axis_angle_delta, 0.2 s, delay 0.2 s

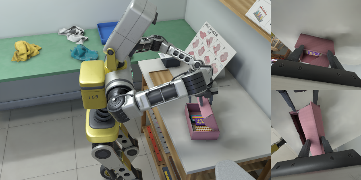R 495 -17 176, 19 -1 -98, 98 -6 19, 38. L 503 106 74, -4 -56 -83, 100 -7 0, 80. Base. Camera 33 -965 1121, 7 75 -66, 100 -9 0

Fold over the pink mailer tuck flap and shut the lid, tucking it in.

right position: -3.5 0.1 -4.1; rotation: -0.07 -1.00 0.00 16.6; gripper: 3.5
left position: 0.0 0.1 -0.9; rotation: 1.00 0.00 0.05 0.8; gripper: 8.0
base: 0.0 0.0 0.0
